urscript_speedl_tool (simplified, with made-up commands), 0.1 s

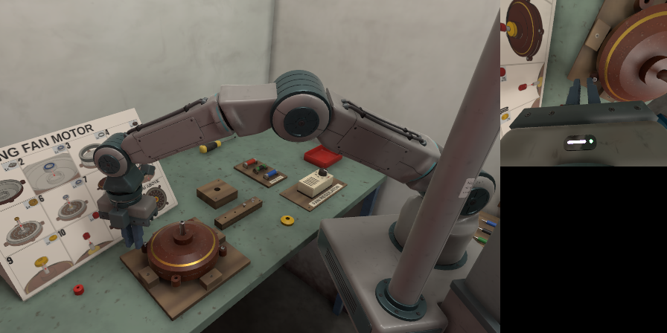R -237 528 540, 0 100 -1, 98 -1 -20, 12. Camera 590, 3 51 86, 100 -5 0

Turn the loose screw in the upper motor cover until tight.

speedl(in_tool([0.039, 0.002, 0.002, 0.00, 0.00, 0.00]), a=5)
rq_move(227)
